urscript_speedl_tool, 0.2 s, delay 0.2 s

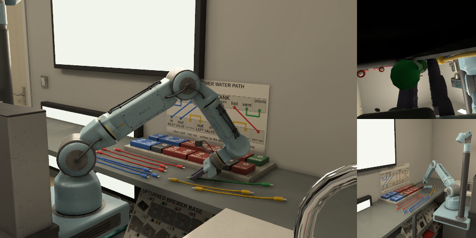R 70 460 1214, -78 62 6, -7 0 -100, 13. Base. Camera 474, 0 19 98, 100 -2 0

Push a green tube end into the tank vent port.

speedl(in_tool([-0.015, -0.006, -0.020, 0.04, 0.03, -0.01]), a=5)
rq_move(254)
set_base([0.000, 0.000, 0.00])
